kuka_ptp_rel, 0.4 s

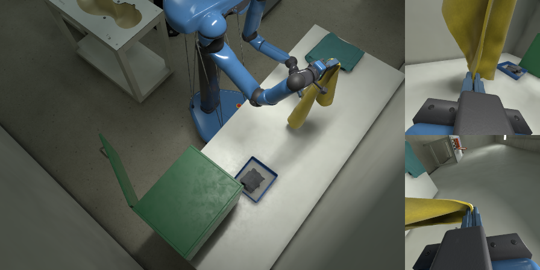R joints 2 52 107 71 -90 -110, 611 -25 1481, 34 93 -12, 4 11 99, 3. L joints 0 -12 103 80 -41 -82, 529 73 1001, 75 -65 -11, -65 -76 0, 7. Torso joints 757. Base. Camera 708 -1012 2608, -27 29 -92, 78 63 -3

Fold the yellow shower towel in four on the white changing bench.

R: GRIP(0.0)
L: PTP_REL {A1 0.01, A2 -0.15, A3 -0.29, A4 1.22, A5 0.12, A6 -1.19}
L: GRIP(1.6)
